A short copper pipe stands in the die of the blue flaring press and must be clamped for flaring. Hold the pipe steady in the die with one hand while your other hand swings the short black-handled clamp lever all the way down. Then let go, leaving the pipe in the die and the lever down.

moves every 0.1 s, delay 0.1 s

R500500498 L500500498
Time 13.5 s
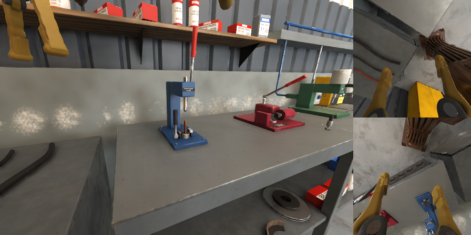C515 R528480294500600500408500540100e582426240 L441491317500600498592499460100e468406250

R499501498 L499500498
R499504498e499513509 L499504499e503510517
R499510498e499519509 L499510499e502515517
R499516498e498526509 L499516498e502522517
R499522499e499531510 L499522498e502527517
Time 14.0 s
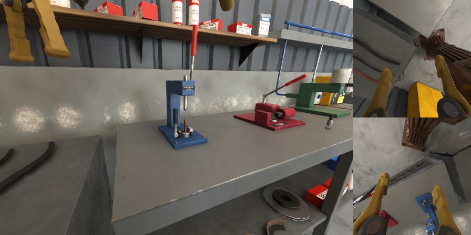C515 R528480294500600500408500540100e582425240 L441491318500600498592499460100e468405251

R499528499e499535510 L499527498e503530518
R499532498e500536510 L499531499e503532519
R499532498e500536510 L499531499e502532519
R499529498e500536509 L499529498e502531518
R499526498e499535509 L499527498e502531517
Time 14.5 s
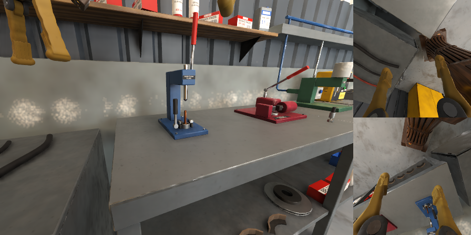C515 R528482294500600500408500540100e583427241 L441493318500600498592499460100e468406252

R499526498e499535509 L499526498e503531517
R499525499e499534509 L499525498e503531516
R499524499e499534509 L499523499e503531516
R499524499e499534509 L499524499e503531516
R499526498e499534509 L499525499e503531516
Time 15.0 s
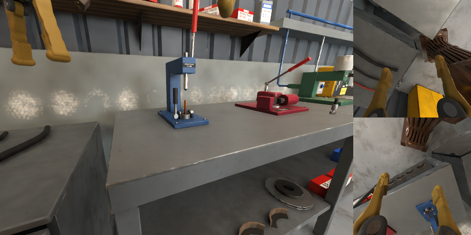C515 R528481294500600500408500540100e583427241 L441492318500600498592499460100e468406252

R500525498e499534508 L499526498e503531516
R500526498e499534508 L499526498e502531516
R499525498e499534508 L499526498e502531515
R499526498e499535509 L499525498e502531515
R499527499e499535509 L499526499e503531516
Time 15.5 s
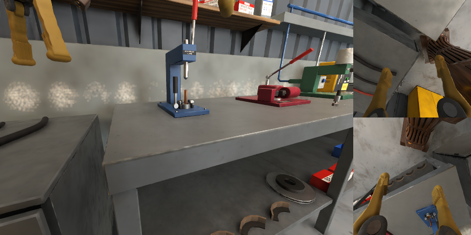C515 R528481294500600500408500540100e583427241 L441492318500600498592499460100e468406252

R499526499e499534509 L500525499e503531516
R499525499e499533508 L500525499e503531515
R499525498e499534508 L500525498e503531515
R499526498e499534508 L499526498e502531515
R500525498e499534508 L499525498e502531515
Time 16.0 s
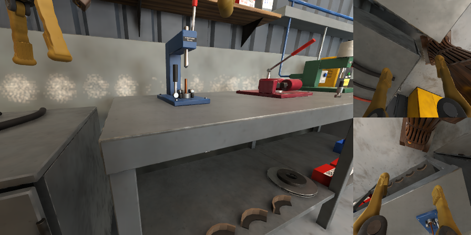C515 R528481294500600500408500540100e583426241 L441492318500600498592499460100e468405252

R500521499e498533507 L499521499e502530513
R500515499e498528507 L499515499e503526513
R499509498e498520507 L499508499e503518513
hold
hold
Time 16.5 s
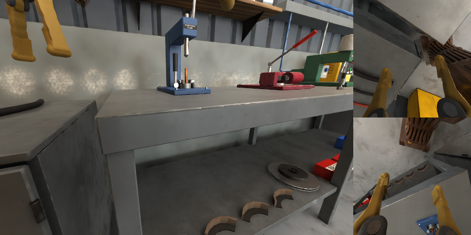C515 R528479294500600500408500540100e583426241 L441490318500600498592499460100e468406252

hold
R499500500 L500500499500500500496
R498501504501502502500 L505498502501497500500
R496502509503505505500 L511495507503494500495
R493505518505509510500 L521491514506490500500e511506509
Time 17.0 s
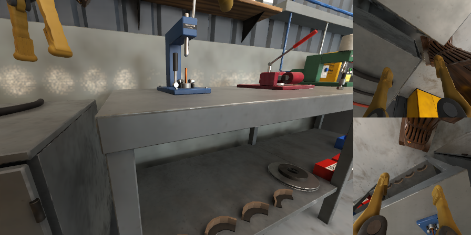C515 R528480295499600500409499541100e583426241 L442490319500600499592500462093e469406252

R491506525507512513500 L529487519508486501495e508505507
R489507530508514516500 L533485523509484501500e505504506
R488507532508514517500 L534485524510483501496e505504508
R488507532507514517500 L534485525510484501500e505504511
R488507532507514518500 L534485525510485501495e506504514
